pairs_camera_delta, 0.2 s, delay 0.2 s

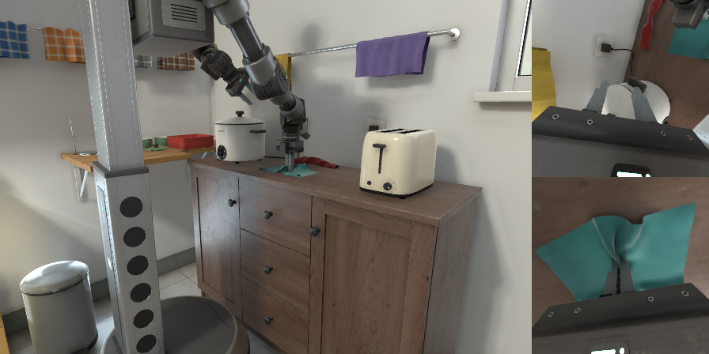R 100 -36 1326, 1 97 22, 69 16 -70, 3. L -61 -345 1370, 57 48 67, -44 86 -24, 43. Base. Camera 1080, -1 -97 -23

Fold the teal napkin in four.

R: position x=+0 y=-17 z=-4 grip=+1 | L: position x=+0 y=+0 z=+0 | base forward=+0 left=+0 turn_left=+0.0
